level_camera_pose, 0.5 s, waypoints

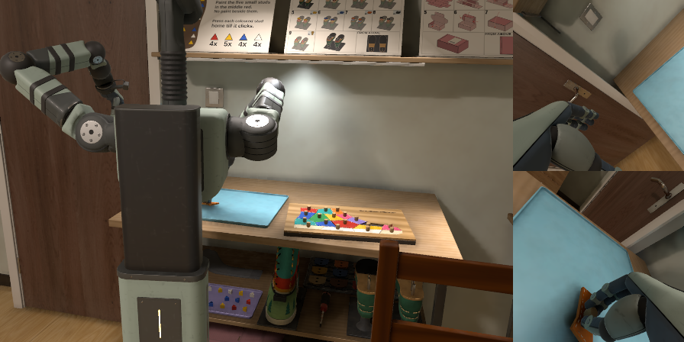R -174 550 1605, 0 100 -1, -63 1 78, 7, tips 12 28 105, 20 47 106, 5 49 106, -9 34 53. L -480 248 1572, 0 100 0, -6 0 -100, 81, tips 13 10 103, 18 -89 104, 3 -89 105, -11 -90 102. Base. Camera 1364, 0 26 96, 100 -2 0
R457637651500600499437501578007t500500500i500500500m500500500r500500500 L380562643500600500494500400081t500500500i500500500m500500500r500500500 B500500500

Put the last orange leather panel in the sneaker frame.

R458630651500600499439501579000t500504499i499498499m500499500
